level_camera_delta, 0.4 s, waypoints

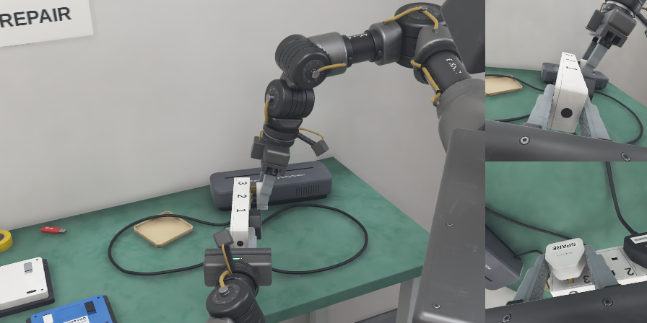R 26 601 1016, -25 97 -1, -2 -1 -100, 49. L -21 605 869, 3 3 100, 100 -1 -3, 32. Camera 735, -1 46 89, 100 3 0

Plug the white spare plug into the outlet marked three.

R497498499500500500490 L502499499501502500469
